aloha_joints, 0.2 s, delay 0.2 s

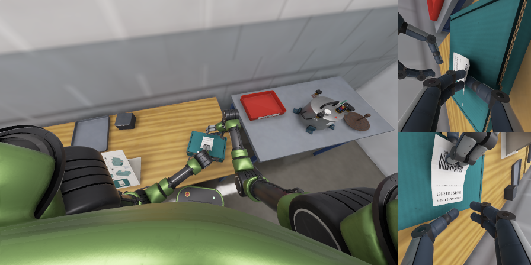R joints -14 12 84 2 -96 -80, 520 -12 137, -5 67 -74, -5 74 67, 20, tips 0 -19 146, 12 18 147, -12 17 147. L joints -46 -13 104 -9 -81 42, 421 -2 109, 79 -7 -60, -60 6 -80, 0, tips 0 7 145, 12 -5 146, -12 -6 145. Torso joints 766. Base. Camera 96 8 952, 46 6 -89, 12 -99 0
[-0.803, -0.229, 1.810, -0.152, -1.414, 0.726, 0.00, 0.000, 0.007, 0.145, 0.012, -0.005, 0.146, -0.012, -0.006, 0.145, -0.244, 0.210, 1.474, 0.038, -1.680, -1.395, 0.16, 0.000, -0.019, 0.146, 0.012, 0.018, 0.147, -0.012, 0.017, 0.147, 0.766, 0.000, 0.000, 0.000]

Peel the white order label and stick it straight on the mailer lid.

[-0.805, -0.233, 1.812, -0.153, -1.411, 0.728, 0.00, 0.000, -0.001, 0.141, 0.012, 0.002, 0.143, -0.012, 0.001, 0.142, -0.284, 0.171, 1.425, 0.037, -1.591, -1.358, 0.16, 0.000, -0.020, 0.146, 0.012, 0.018, 0.147, -0.012, 0.018, 0.147, 0.766, 0.000, 0.000, 0.000]
